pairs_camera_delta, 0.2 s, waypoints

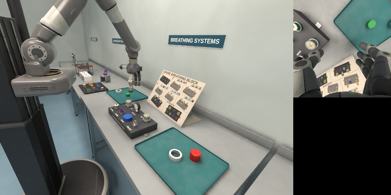R -100 -91 1045, -2 90 43, 19 -42 89, 106, tips 0 -71 177, 30 60 178, 0 58 178, -30 60 178. Base. Camera 487, 4 -92 -39

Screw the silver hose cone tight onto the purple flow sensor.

position x=-20 y=-33 z=+96 rotation rx=+1.3 ry=-27.6 rz=-11.4 grip=-32 thumb thumb_x=+0 thumb_y=+15 thumb_z=-1 index index_x=+0 index_y=-19 index_z=+0 middle middle_x=+0 middle_y=-19 middle_z=+0 ring ring_x=+0 ring_y=-19 ring_z=+0
